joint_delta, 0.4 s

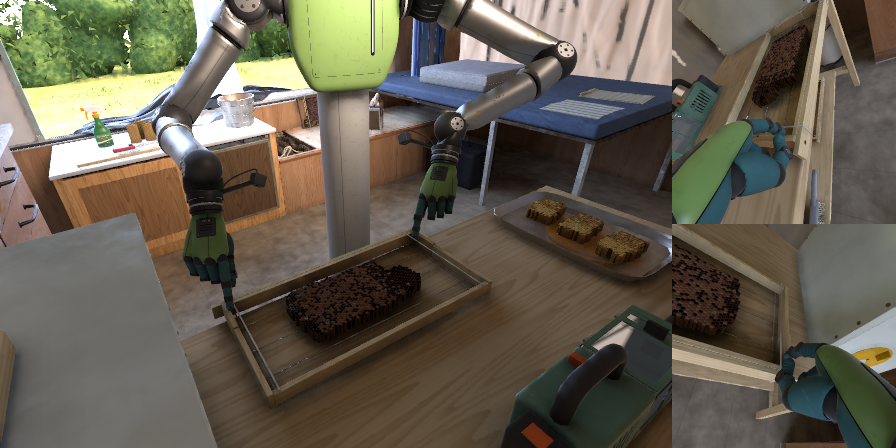R joints 14 42 -27 97 28 -56 27, 540 -308 781, 1 -1 -100, 100 5 1, 0, tips 33 78 94, 27 112 121, 6 40 64, -10 37 59, -22 38 55. L joints 42 55 -89 121 12 -48 59, 388 139 776, 1 0 -100, -86 51 -1, 0, tips 32 -78 94, 29 -110 121, 6 -41 64, -10 -38 59, -22 -37 54. Camera 1136 -143 1233, -86 8 -50, 12 99 -5

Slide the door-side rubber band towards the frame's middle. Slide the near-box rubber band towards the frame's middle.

R489478488526463473526500t500500500i502496501m500500500r500500500l500500500 L507448505475514469495500t501500500i500502501m500501500r500500500l500500500
